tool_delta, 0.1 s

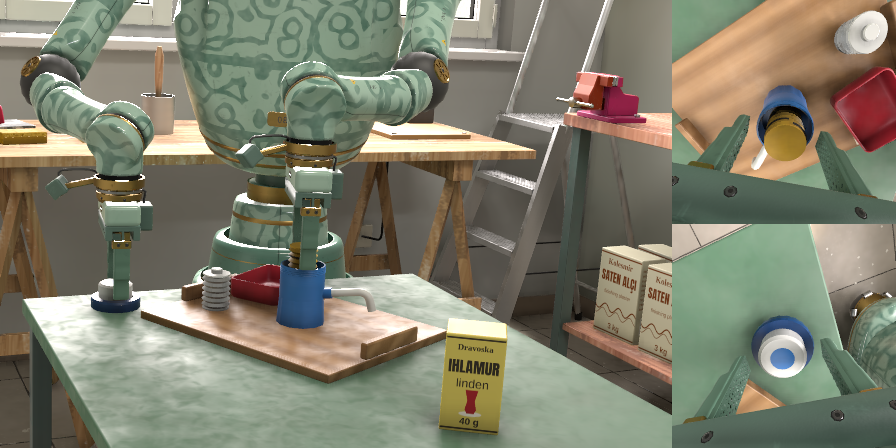R -281 431 1481, 0 100 0, -29 0 96, 76. L -22 359 1420, 0 100 -1, -16 1 99, 71. Base. Camera 466, 1 22 98, 100 -6 0

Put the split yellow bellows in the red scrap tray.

R500500479 L500500500500500500463 B500500500
